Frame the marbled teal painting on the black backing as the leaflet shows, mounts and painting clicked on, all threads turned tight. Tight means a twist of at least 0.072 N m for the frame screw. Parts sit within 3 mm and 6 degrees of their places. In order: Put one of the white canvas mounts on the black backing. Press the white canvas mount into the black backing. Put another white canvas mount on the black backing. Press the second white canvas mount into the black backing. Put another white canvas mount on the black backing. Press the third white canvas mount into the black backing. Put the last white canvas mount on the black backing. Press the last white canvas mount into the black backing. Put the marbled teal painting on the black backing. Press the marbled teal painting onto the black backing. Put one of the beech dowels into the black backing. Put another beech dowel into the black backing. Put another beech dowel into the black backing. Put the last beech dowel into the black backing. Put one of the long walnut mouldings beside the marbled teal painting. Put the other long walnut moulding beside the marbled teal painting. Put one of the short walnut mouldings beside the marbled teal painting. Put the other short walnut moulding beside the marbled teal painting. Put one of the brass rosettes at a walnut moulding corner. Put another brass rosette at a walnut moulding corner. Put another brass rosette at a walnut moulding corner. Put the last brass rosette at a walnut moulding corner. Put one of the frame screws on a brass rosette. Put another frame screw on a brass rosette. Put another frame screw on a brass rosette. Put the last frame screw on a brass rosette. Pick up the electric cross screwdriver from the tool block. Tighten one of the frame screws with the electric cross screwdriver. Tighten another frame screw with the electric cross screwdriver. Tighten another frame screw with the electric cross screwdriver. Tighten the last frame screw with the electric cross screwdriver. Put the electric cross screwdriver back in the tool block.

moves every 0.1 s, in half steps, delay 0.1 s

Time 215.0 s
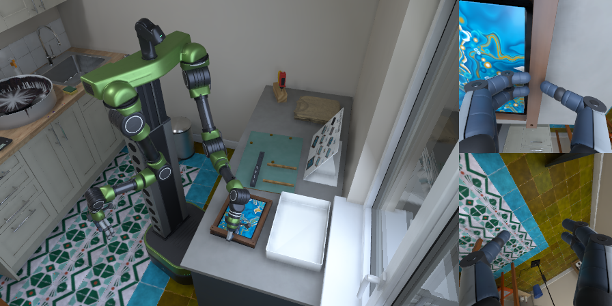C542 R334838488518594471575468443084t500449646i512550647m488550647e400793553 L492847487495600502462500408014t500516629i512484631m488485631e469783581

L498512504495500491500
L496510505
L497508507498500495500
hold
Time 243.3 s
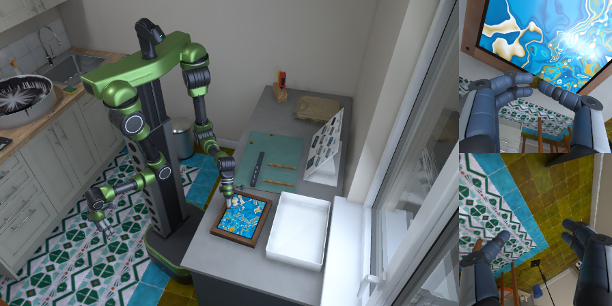C542 R334838488517594471575468443084t500449646i512550647m488550647e400793553 L484835522501600501501501400006t500512629i512488630m488489630e453795618

L411506374497532501500t500497497m500501500
L415514380497534501500
L428528400497534501500
L446536426499532502500
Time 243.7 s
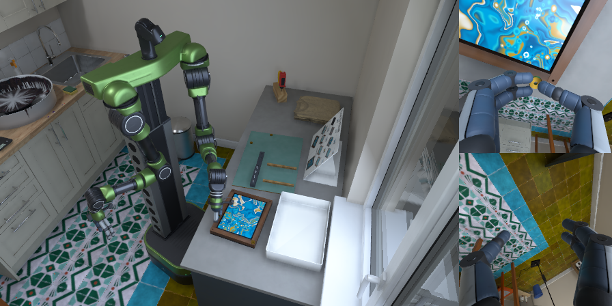C542 R334838488517594471575468443084t500449646i512550647m488550647e400793553 L471837503501600501484501401006t500512628i512488631m488489631e455793603

L468532456499522502500
L483520479
hold
L498502499497502501500
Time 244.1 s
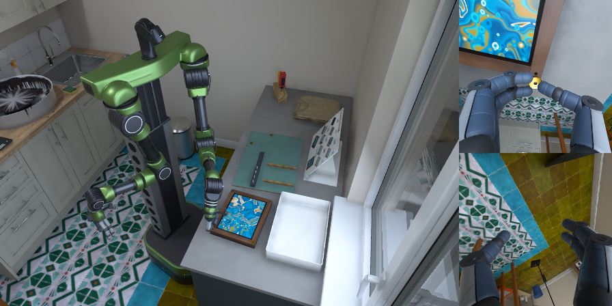C542 R334838488518594471575468443084t500449646i512550647m488550647e400793553 L467841497500600501474501403006t500512627i512488631m488489631e456792598

hold
hold
hold
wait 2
L500498504
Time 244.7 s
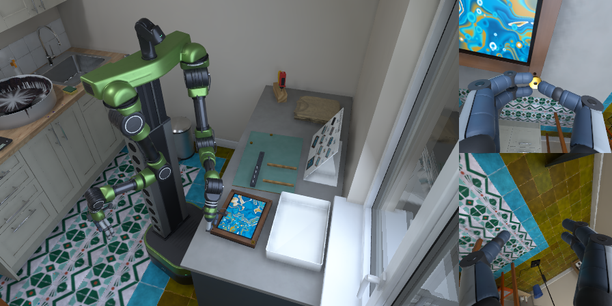C542 R334838488518594471575468443084t500449646i512550647m488550647e400793553 L467841497500600500474500404006t500512627i512488631m488489631e456792598

Lt500498500m500502499
hold
hold
hold
L499518502
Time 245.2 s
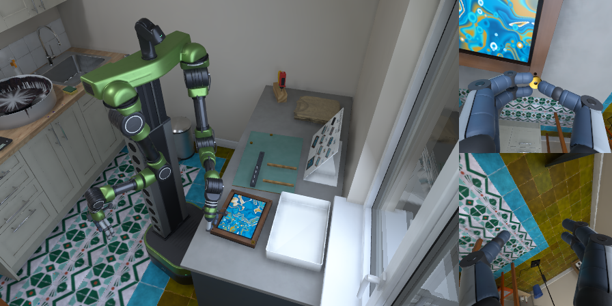C542 R334838488518594471575468443084t500449646i512550647m488550647e400793553 L467841497500600500474500404006t500512628i512488631m488489631e456792599

L498536504
L498542504
L498534504
hold
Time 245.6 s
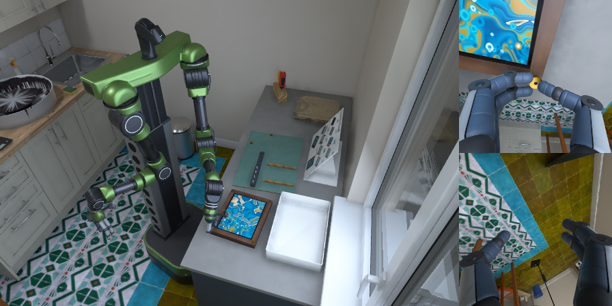C542 R334838488518594471575468443084t500449646i512550647m488550647e400793553 L467846497500600500474500404006t500512628i512488631m488489631e456792599

hold
hold
hold
Li500502499
